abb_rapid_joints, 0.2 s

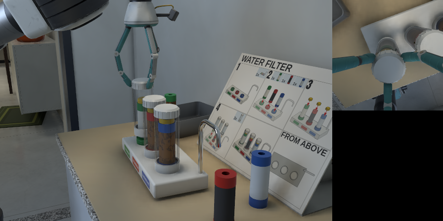R joints 122 52 -89 122 115 -100 -148, 490 -191 210, 0 0 -100, -76 -65 0, 50, tips 0 -29 198, 27 16 199, -29 17 199. Torso joints 265. Base. Camera 235 -1075 409, 32 90 -29, 94 -34 -1
MoveAbsJ [122.2,52.4,-89.0,122.3,114.7,-99.7,-148.4], vmax, fine, tool0;
g_MoveTo 49.5;
Set_thumb [0.0,-28.8,198.4];
Set_index [26.9,16.1,199.4];
Set_middle [-28.6,17.0,199.3];
Set_torso [264.9];
Set_base [0.0,0.0,0.0];

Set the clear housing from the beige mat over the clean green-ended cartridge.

MoveAbsJ [121.6,52.6,-89.1,122.8,114.1,-99.2,-148.2], vmax, fine, tool0;
g_MoveTo 34.5;
Set_thumb [0.0,-10.0,193.5];
Set_index [-1.0,1.8,190.4];
Set_middle [-0.6,1.8,190.2];
Set_base [0.1,0.1,0.0];
